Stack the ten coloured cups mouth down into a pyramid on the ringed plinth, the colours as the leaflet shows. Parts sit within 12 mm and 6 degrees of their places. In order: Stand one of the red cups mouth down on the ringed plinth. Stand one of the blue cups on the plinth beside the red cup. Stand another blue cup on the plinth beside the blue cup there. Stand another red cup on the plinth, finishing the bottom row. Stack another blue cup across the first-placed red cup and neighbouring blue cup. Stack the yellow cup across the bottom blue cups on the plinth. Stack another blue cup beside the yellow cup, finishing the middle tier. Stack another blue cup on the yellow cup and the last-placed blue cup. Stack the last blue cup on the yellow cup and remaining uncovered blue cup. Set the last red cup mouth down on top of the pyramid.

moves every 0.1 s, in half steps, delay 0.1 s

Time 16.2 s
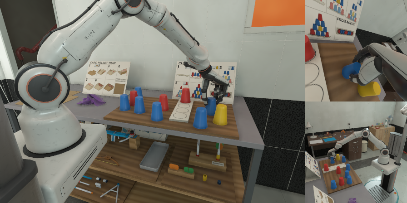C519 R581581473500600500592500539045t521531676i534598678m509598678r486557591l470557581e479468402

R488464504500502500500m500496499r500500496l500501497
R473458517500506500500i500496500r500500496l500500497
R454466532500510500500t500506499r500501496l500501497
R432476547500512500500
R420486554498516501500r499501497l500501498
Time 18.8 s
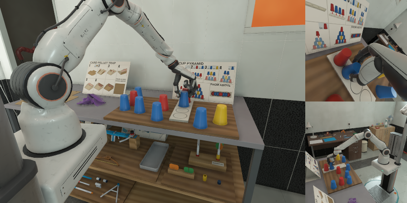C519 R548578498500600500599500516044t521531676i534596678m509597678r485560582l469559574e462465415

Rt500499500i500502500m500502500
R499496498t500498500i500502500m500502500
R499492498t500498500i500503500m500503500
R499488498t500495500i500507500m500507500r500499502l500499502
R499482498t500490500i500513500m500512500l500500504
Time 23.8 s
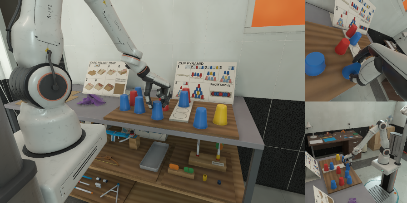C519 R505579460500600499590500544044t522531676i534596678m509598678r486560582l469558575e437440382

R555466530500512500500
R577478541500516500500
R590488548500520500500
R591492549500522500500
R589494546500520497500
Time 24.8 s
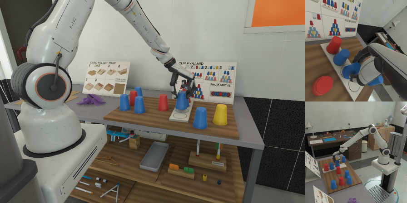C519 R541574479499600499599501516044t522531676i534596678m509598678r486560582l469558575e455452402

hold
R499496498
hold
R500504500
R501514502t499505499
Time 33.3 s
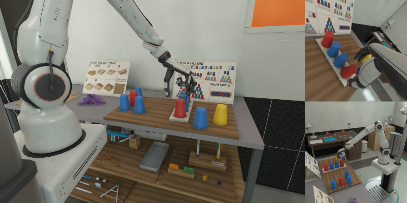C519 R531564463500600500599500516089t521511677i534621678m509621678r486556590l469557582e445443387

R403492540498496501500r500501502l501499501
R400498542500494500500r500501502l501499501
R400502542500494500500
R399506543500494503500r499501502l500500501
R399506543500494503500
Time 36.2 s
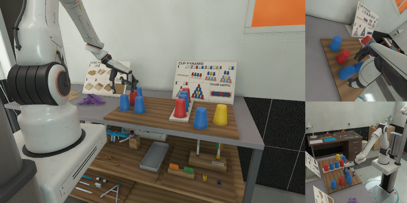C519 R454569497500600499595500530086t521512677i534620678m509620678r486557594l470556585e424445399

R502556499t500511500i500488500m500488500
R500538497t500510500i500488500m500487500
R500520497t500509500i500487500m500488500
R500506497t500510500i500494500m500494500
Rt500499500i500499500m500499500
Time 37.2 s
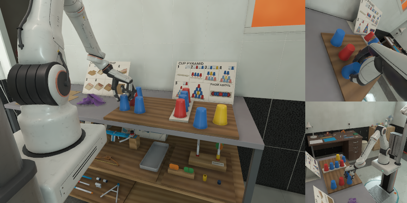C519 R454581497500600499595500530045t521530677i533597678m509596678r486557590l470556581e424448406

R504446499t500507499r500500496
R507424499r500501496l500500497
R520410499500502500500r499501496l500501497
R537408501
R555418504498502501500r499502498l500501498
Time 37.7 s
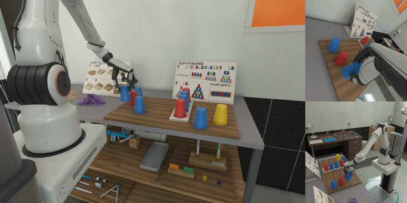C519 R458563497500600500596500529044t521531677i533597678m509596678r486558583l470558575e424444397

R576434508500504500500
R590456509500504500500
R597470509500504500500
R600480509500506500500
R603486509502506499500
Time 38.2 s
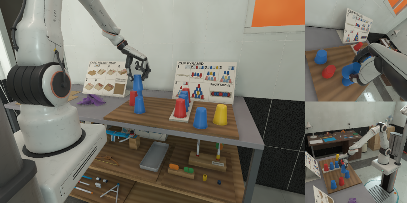C519 R480550500499600499596501526044t521531677i533597678m509596678r486559582l469558574e430443394

R603492509500504497500
R602494508500504497500
R602498508502506496500
R603498509503506497500
R603498509502504499500
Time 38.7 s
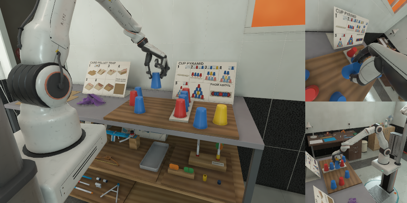C519 R508548503499600499598501522044t521531677i533597678m509596678r486559582l469558574e439447401

R601500511500504497500
R601502511502506496500
R600502509503506497500
R597502509503504497500
R589504508502504496500
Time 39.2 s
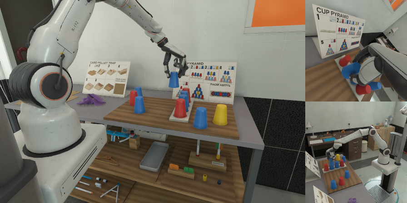C519 R536548505498600499598502518044t521531677i533597678m509596678r486559582l469558574e451455409

R573508508502504496500
R551512505
R531512503502502499500
hold
hold
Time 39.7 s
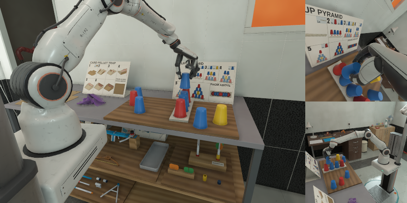C519 R551551507499600499599502515044t521531677i533597678m509596678r486559582l469558574e461464415

hold
R497498500500500497500
hold
hold
R500508497
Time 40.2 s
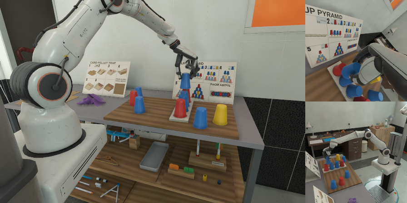C519 R551551507500600499599500515044t521531677i533597678m509596678r486559582l469558574e460464415

R502518496
R502520496
R500512497
R499504498
hold
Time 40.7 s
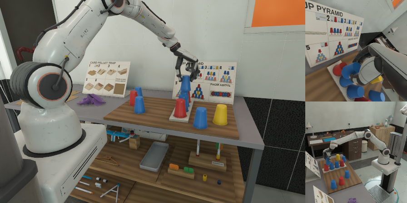C519 R552555507500600499599500515044t521531677i533597678m509596678r486559582l469558574e461465416

Rt499506499r500501499
hold
hold
hold
R496498498
hold
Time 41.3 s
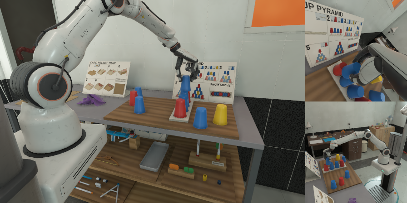C519 R551555507500600499599500515044t520531676i533596678m509596678r486560581l469558574e461465416

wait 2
Rt500503500i500498500m500499500
Rt501500500i500499500m500499500
Rt500499500i500501500m500501500
Rt500498500i500502500m500502500
R499494498t500498500i500503500m500503500
R499490498t500497500i500503500m500503500
R499480498t500493500i500510500m500511500r500498503l501498503
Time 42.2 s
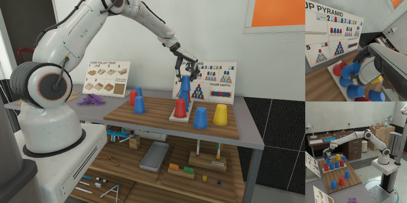C519 R551555507500600499599500515050t520528677i533599678m509599678r486560581l469558574e461465416

R499470498t501488500i500514500m500515500r500498506l500498505
R497456497t501485500i500517500m500518500
R497448497t501489500i500513500m500513500
R504448489t501495500r500500503l501500502
R511460476l501500502
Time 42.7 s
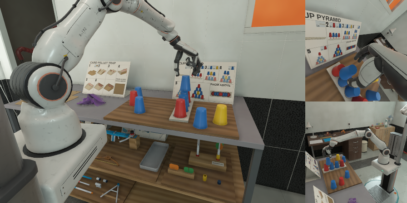C519 R551545507500600500599500515088t521511677i533620678m509620678r486558587l469556579e460463414

R524484450500498500500r500500503l501500502
R535504428500496500500r500500503l500500502
R544522411501496502500r500500503l500500502
R547530405501496502500r500500503l500500502
R548534404500494500500r500499502l501500502
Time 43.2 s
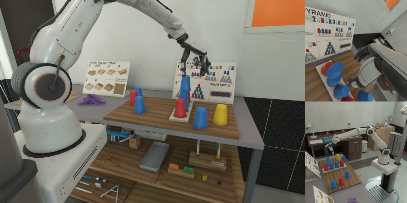C519 R560545490500600500598500518089t522511677i533621678m509622678r486558592l469556583e461457406

R547534405l501499502
R545536407500496500500
R545538407500496500500
R545540407500496500500
R545542409500496500500
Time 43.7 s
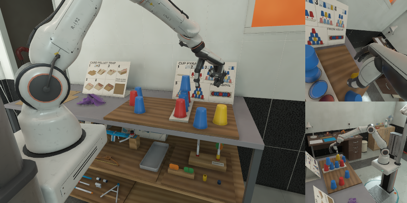C519 R573555465499600500597501523089t522511677i533621678m509622678r486557594l470555585e465454395

R542542415499496498500
R536542424
R527534442500498497500
R520526458
R508512478
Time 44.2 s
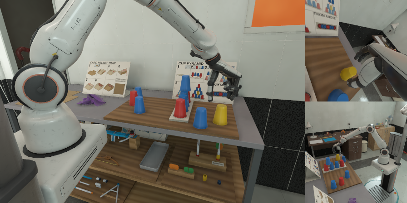C519 R583567445500600500596500526089t522511677i533621678m509622678r486557594l470555585e471455389

R501502492500500500500
hold
hold
R498526501t500503500i500498500m500497500
R498552501t500508500i500492500m500492500
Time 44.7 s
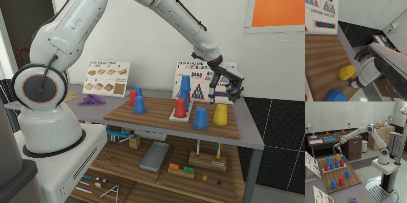C519 R584568443500600500596500526089t522511677i533621678m509621678r486557594l470555585e472456388

R496560501t500512500i500489500m500488500
R497548500t500511500i500489500m500488500
R497530500t500510500i500488500m500488500
R497514500t500509500i500488500m500488500
Rt500509500i500488500m500489500
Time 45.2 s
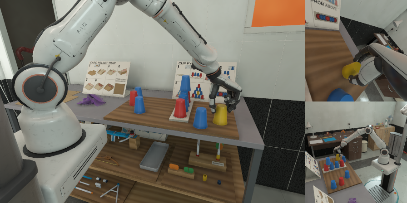C519 R584581444500600500596501526056t522527677i533604678m509603678r486557594l470555585e477460390

R499498498t500510500i500494500m500494500
Rt500500499i500500499m500499499
Rt500504498i500499499m500498498r500501497l500501497
R497496500m500497498r500500496l501500496
R494478502t500506499i500497500m500496499r500500496l501501496
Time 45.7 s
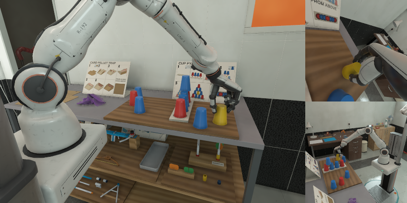C519 R584581444500600500596500526047t522530676i534598678m509598678r486557592l470556583e477460391

R489456506r500500496l501501496
R479434522500502500500r500500496
R465426539500504500500r500501496l500501497
R452424552500504500500r500501496l500501497
R444430561498504501500
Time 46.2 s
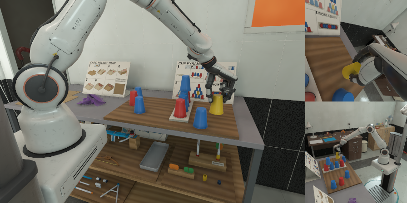C519 R579567450500600500597500524045t522531676i534597678m509598678r486557586l470557577e471455390

R440438566498504501500r499501497l500501497
R437442569498504501500
R433446573500504500500t500506499i499497499m500496499r499502498
R431450574500506500500
R431460574500506503500
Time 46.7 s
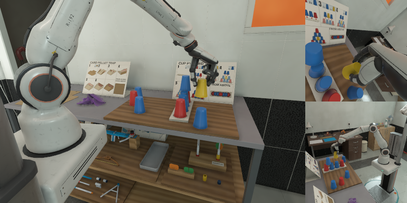C519 R562551469501600500598499520045t522531676i533596678m509597678r485559582l469559574e459450393

R431466574500504503500
R437484569498504501500
R444502558
R462522539501502502500
R479530519
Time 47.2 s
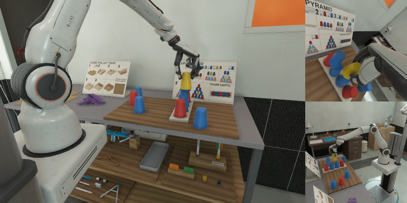C519 R546547487501600499599500516045t522531676i533596678m509597678r485560582l469559574e453450400

R492522506
hold
hold
hold
R498510501
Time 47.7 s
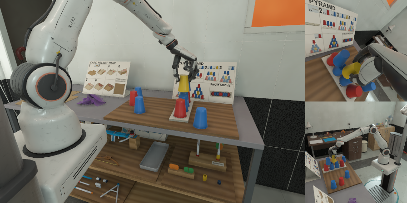C519 R545551489500600500599500515045t522531676i533596678m509597678r485560582l469559574e453452402

R498520501
R498520501
R499510498
R499504498
hold
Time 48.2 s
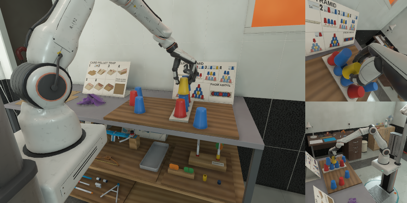C519 R545555489500600500599500516045t522531676i533596678m509597678r485560582l469559574e454453403

hold
hold
Rt500503500i500499500m500498500
Rt501500500i500499500m500499500
Rt500499500i500501500m500501500
Rt500499500i500502500m500502500
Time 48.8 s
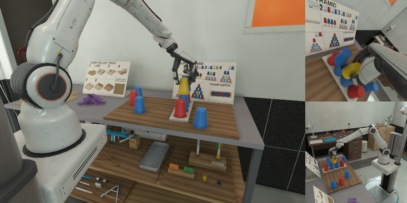C519 R545555489500600500599500515046t522530676i533597678m509597678r485560582l469559574e454453403

R497494497t500498500i500503500m500503500
R497490497t500497500i500503500m500503500
R499480498t500492500i500511500m500511500r500498503l500499502
R499470498t500487500i500516500m500515500r500498506l500499505
R499458498t500484500i500518500m500518500r500499505l500498504
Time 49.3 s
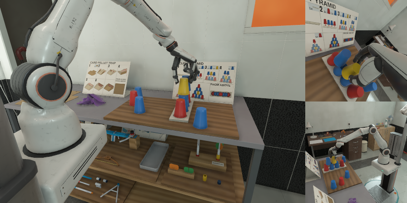C519 R545552489500600500599500515062t522523676i533606678m509607678r486558583l469558575e454452403

R496448498t500489500i500512500r500500503l500499502
R485440497500498500500t500496500r500500503l500500502
R468442495500492500500l501500502
R441460494498486501500r500500503l501500502
R415480494498480501500r500500503l501500502
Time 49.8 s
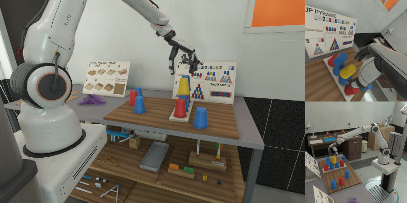C519 R540539489500600500598500520089t522511676i533621678m509621678r486558590l469557580e450449398

R401504492500476500500r500500503l500500502
R397522491500474500500r500500503l500500502
R398534492500476503500l501500502
R401540492500476503500
R404546493500476503500l501499501
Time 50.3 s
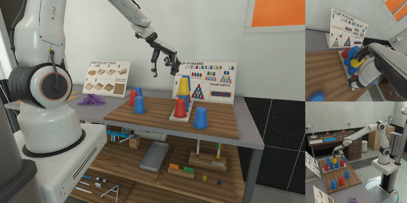C519 R514543488501600500591499541089t522511676i533621678m509621678r486558594l469557583e438442387

R406552491500478503500
R407558493500478503500l500499501
R413558494500478503500
R420558493500480503500
R431554494501484502500
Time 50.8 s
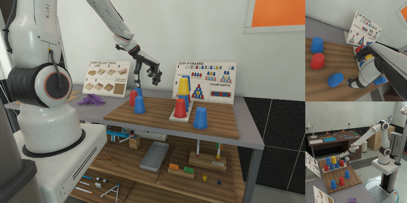C519 R489558486501600499581500559089t522511676i533621678m509621678r486557594l469555585e432439382

R448548496501488502500
R463536496500490503500
R480520498
R493506498
hold
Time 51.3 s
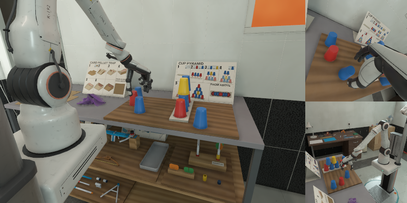C519 R478567486501600499575500566089t522511676i533621678m509621678r486557594l469555585e431440383

hold
hold
hold
R503498500
hold
hold
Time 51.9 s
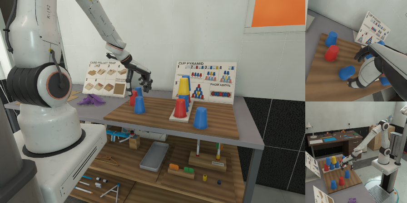C519 R478567486500600499575500566089t522511676i533621678m509621678r486557594l469555585e431440383

hold
R502528499t500506500i500494500m500494500
R502556499t500512500i500489500m500489500
R500564497t500513500i500488500m500488500
R499550498t500511500i500488500m500488500
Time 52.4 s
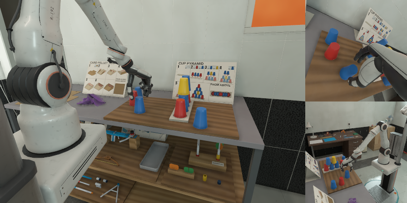C519 R479575486500600499575501566072t522520676i533613678m509613678r486557594l469555585e432441387

R499530498t500509500i500488500m500487500
R499514498t500509500i500488500m500487500
Rt500509500i500495500m500494500
Rt500498500
Rt500501499i500499499m500498498r500500498l501500499
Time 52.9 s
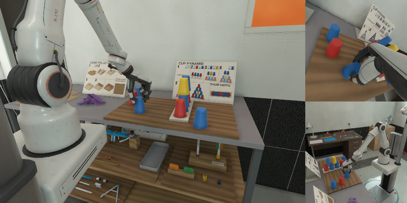C519 R479581486500600499575500566046t522531677i534599678m509598679r486557594l469555585e434443393

Rt500504499i500497499m500496498r500500496l501501496
R502496499m500497499r500500496
R503482497t500506499i500497500m500497500r500500496l501501496
R510462497500502500500r500500496l501501497
R531442490500508500500m500496499r500501496l500501497
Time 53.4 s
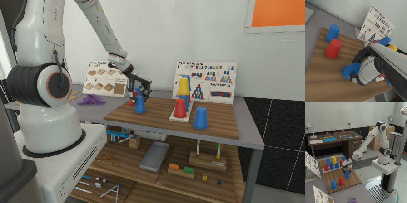C519 R479579486500600499575500566045t522531676i534597678m509597678r486557589l470557580e434442392

R551430484500514500500r500501496l500501497
R570428479500518500500r500501496l500501497
R582434477500522500500
R589442477500524500500t500506499r500501497l500501498
R592446477500526500500
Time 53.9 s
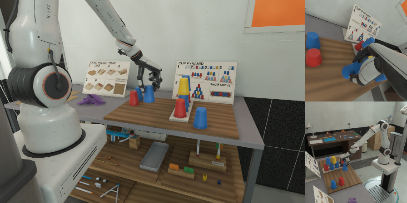C519 R496561481500600500585500553044t522531676i534597678m509597678r486559583l469558575e433440383

R596450476499526498500
R598454475499526498500
R597462473499526498500
R598468475499526498500
R594478476497526497500
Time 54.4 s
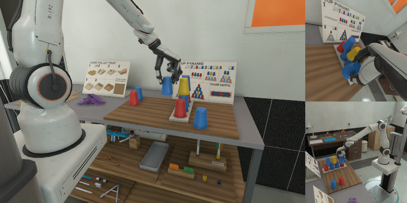C519 R522549474499600500595501531044t522531676i534597678m509597678r486559582l469559574e438440383

R585492478497522497500
R559512483500516497500
R537524488500510497500
R516518495
R504506499
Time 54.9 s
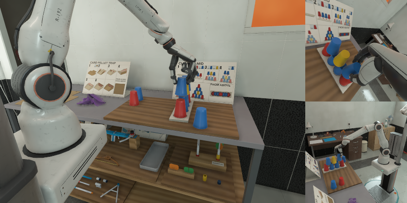C519 R539551470499600500599501516044t522531676i534597678m509597678r486559582l469559574e446444388

hold
hold
hold
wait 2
R496498498
hold
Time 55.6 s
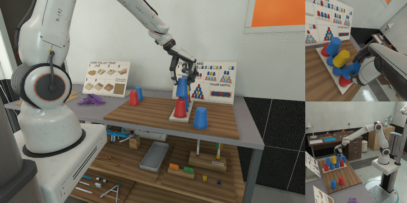C519 R539551470500600500599500516044t522531676i534597678m509597678r486559582l469559574e446444389

hold
hold
R499508498
R499520498
R499520498500502500500
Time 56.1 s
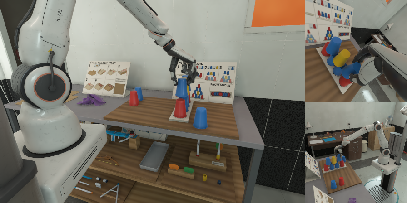C519 R539552470500600500599500516044t522531676i534597678m509597678r486559582l469559574e446444389

R499512498
R499504498
hold
hold
R499500498t501504500m500498500r500501500
Rt500501500i500499500m500499500
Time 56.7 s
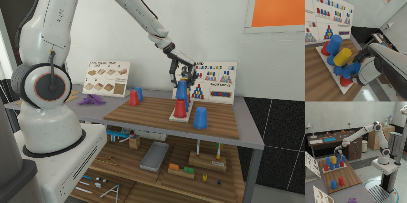C519 R539555470500600500599500516044t522531676i534597678m509597678r486559582l469559574e447444390

Rt500499500i500501500m500501500r500499500
R499498498t500499500i500502500r500499500
R499494498t500498500i500502500m500502500
R499490498t500498500i500503500m500503500
R499480498t500495500i500507500m500507500r500500502l500499502
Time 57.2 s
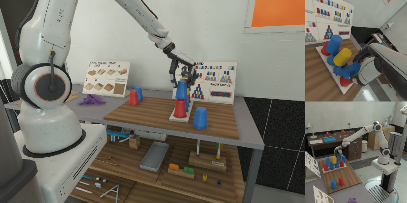C519 R539555470500600500599500516049t522529676i534599678m509599678r486559582l469559574e447444390

R499472498t500489500i500513500m500513500r500498504l501498505
R499458498t500485500i500516500m500517500r500497505l500500505
R499448498t500486500i500515500m500516500r499499507l501498507
R502444496t500492500l501498504
R502452490t500498500r500501505l501498504
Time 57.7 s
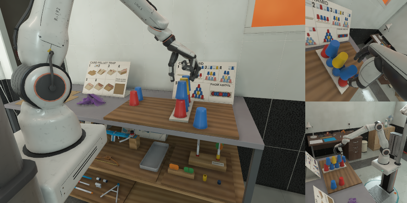C519 R539545470500600500599500516087t522512676i534619678m509620678r486556590l470556582e445443387

R510472477
R517494463500502500500
R524522447500504500500r500500501
R531538436500504500500
R534550431500506500500
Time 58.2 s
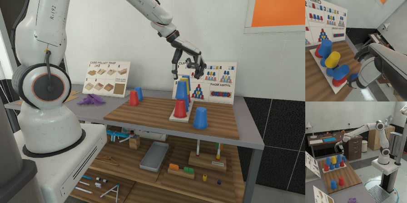C519 R543543461500600500599500514089t521511676i534621678m509622678r486557593l470555584e443442383

R535554428500506500500
R533558430499504498500
R531560434499504498500
R526558443499504498500
R522554451502504499500
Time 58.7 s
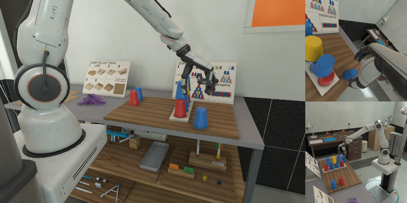C519 R553559443499600499600501510089t521511676i534621678m509622678r486557594l470555584e448442381

R517544463500504497500
R510534474
R506516488
hold
hold
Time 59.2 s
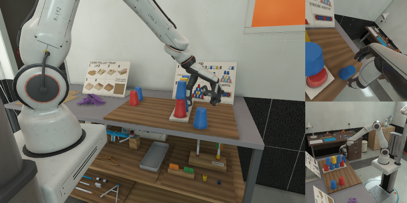C519 R556568436500600500600500508089t521511676i534621678m509622678r486557594l470555584e453444382

R497498500
R497504500t500504500i500497500m500497500
R499526498t500509500i500492500m500491500
R500550500t500513500i500488500m500488500
R500556500t500512500i500488500m500488500
